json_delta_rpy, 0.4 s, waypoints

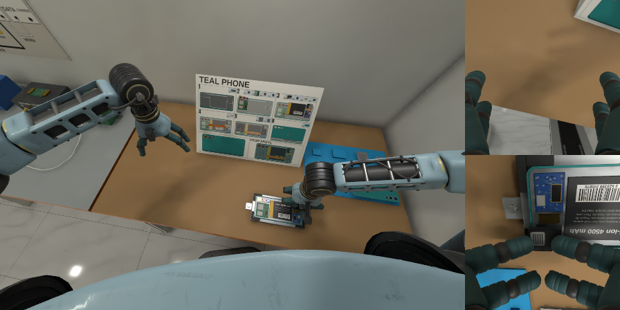R 290 -260 27, 5 -10 -99, 30 95 -8, 14, tips 19 -15 109, 19 15 109, -19 10 106, -19 -9 106. L 461 160 189, 0 0 -100, 0 -100 0, 112, tips 19 66 131, 19 -66 131, -19 -66 131, -19 66 131. Base. Camera 121 -8 665, 51 -6 -86, -11 -99 0

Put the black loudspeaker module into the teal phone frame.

{"right": {"position": {"x": 2.4, "y": 1.9, "z": -8.4}, "rotation": {"roll": 0.0, "pitch": 0.0, "yaw": 1.2}, "grip": 0.00, "thumb": {"thumb_x": 0.0, "thumb_y": 3.0, "thumb_z": -1.0}, "index": {"index_x": 0.0, "index_y": -4.0, "index_z": -2.0}, "middle": {"middle_x": 0.0, "middle_y": 2.0, "middle_z": 2.0}, "ring": {"ring_x": 0.0, "ring_y": -2.5, "ring_z": 1.6}}, "left": {"position": {"x": 0.0, "y": -0.2, "z": 0.0}}, "base": {"forward": -0.3, "left": -0.2, "turn_left": 0.0}}
